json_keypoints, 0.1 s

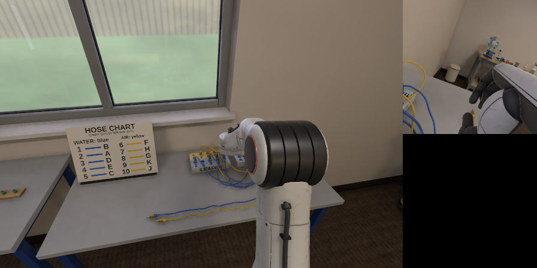R 609 -293 176, 18 -38 -91, -15 -92 36, 11, tips 24 44 155, 25 90 156, 9 62 105, -14 57 94, -30 56 85. Base. Camera 29 140 774, 82 -15 -56, -18 -98 0
{"arm": {"points": [586.8, -246.9, 284.3, 611.2, -278.7, 170.2, 606.4, -307.0, 181.1], "thumb": [24.5, 43.8, 154.8], "index": [24.6, 89.8, 156.4], "middle": [8.9, 62.0, 105.2], "ring": [-14.3, 57.0, 93.9], "little": [-30.2, 55.5, 84.9]}, "base": [0.0, 0.0, 0.000]}

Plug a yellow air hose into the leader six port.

{"arm": {"points": [573.2, -260.8, 282.9, 600.4, -293.7, 169.7, 591.2, -320.9, 179.4], "thumb": [24.4, 43.5, 154.9], "index": [24.5, 89.3, 156.3], "middle": [8.8, 61.8, 104.9], "ring": [-14.4, 57.0, 94.1], "little": [-29.8, 55.6, 85.0]}, "base": [0.1, 0.0, 0.000]}
